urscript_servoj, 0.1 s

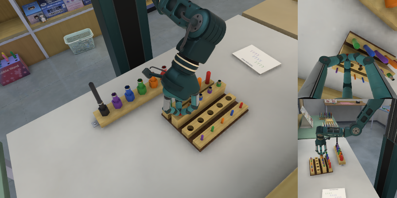R joints 14 23 69 -39 -83 -101, 494 -178 76, 0 0 -100, 3 100 0, 5, tips 0 -11 152, 9 5 152, -9 5 153. Torso joints 817. Camera 746 -412 546, -56 31 -77, 59 80 -11
servoj([0.2521, 0.4035, 1.2048, -0.6827, -1.4569, -1.7635])
rq_move(246)
set_thumb([0.000, -0.011, 0.152])
set_index([0.009, 0.005, 0.152])
set_middle([-0.009, 0.005, 0.153])
set_torso([0.817])

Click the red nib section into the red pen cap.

servoj([0.2516, 0.3988, 1.3264, -0.6784, -1.5481, -1.8368])
rq_move(255)
set_thumb([0.000, -0.003, 0.147])
set_index([-0.002, -0.001, 0.145])
set_middle([0.002, -0.001, 0.146])
